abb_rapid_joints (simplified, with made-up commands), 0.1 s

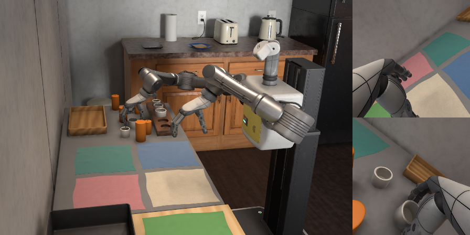R joints 48 67 -29 102 -122 80 -140, 644 -316 37, 0 0 -100, 100 -5 0, 64, tips 12 11 134, 26 91 136, 7 91 136, -11 44 71. L joints 90 89 -56 122 -91 83 -124, 493 260 223, 0 0 -100, -100 0 0, 104, tips 9 10 133, 25 -112 135, 7 -113 135, -11 -113 131. Torso joints 535. Base. Camera 862 1627 853, -21 -90 -38, -98 22 3
T_ROB_R: MoveAbsJ [47.8,66.8,-29.2,102.5,-121.6,79.8,-140.4], v10, fine, tool0;
T_ROB_R: g_MoveTo 63.8;
T_ROB_R: Set_thumb [12.1,10.8,133.8];
T_ROB_R: Set_index [26.0,90.9,135.5];
T_ROB_R: Set_middle [7.1,90.8,135.5];
T_ROB_R: Set_ring [-10.6,43.7,71.1];
T_ROB_L: MoveAbsJ [90.1,89.2,-56.0,121.8,-91.5,83.4,-123.6], v10, fine, tool0;
T_ROB_L: g_MoveTo 103.7;
T_ROB_L: Set_thumb [8.8,9.9,133.1];
T_ROB_L: Set_index [24.9,-112.5,134.8];
T_ROB_L: Set_middle [6.5,-112.6,135.3];
T_ROB_L: Set_ring [-11.4,-113.2,131.3];
Set_torso [535.1];
Set_base [0.0,0.0,0.0];

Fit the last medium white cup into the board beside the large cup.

T_ROB_R: g_MoveTo 55.6;
T_ROB_R: Set_thumb [12.8,14.4,133.8];
T_ROB_R: Set_index [26.0,85.9,135.5];
T_ROB_R: Set_middle [7.1,85.8,135.5];
T_ROB_R: Set_ring [-10.7,43.2,70.5];
